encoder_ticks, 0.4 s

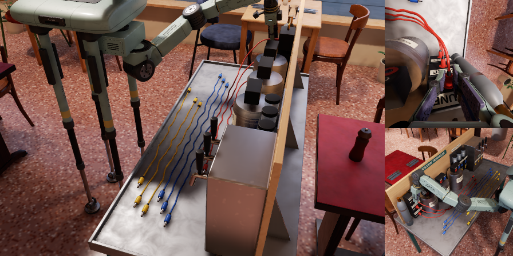R joints -62 115 81 54 -94 -101 7, 775 376 267, 16 22 -96, -1 98 22, 15. Torso joints 570. Base. Camera 880 -1229 922, -24 75 -62, 95 31 0
1338,3357,2971,2666,978,898,2124,15,570,0,0,2048

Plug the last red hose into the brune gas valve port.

1338,3357,2971,2665,978,898,2124,27,570,0,0,2048
